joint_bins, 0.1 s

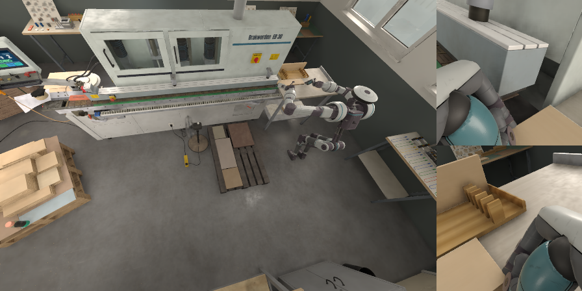R joints 104 26 -79 107 22 -87 136, 833 61 915, 47 48 -74, 70 -71 -1, 0, tips 30 54 100, 24 68 156, 9 54 93. L joints 94 77 -72 111 21 -62 136, 806 516 915, 69 -19 -70, -36 -93 -11, 0, tips 30 -55 100, 24 -69 156, 9 -55 93. Torso joints 355. Base. Camera -802 1810 2396, 43 -14 -89, -15 -99 9

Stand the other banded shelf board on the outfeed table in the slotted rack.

128 127 128 128 128 127 128 0 128 128 128 128 128 128 128 128 128 128 127 128 129 127 127 129 0 128 128 128 128 128 128 128 128 128 128 128 128 128
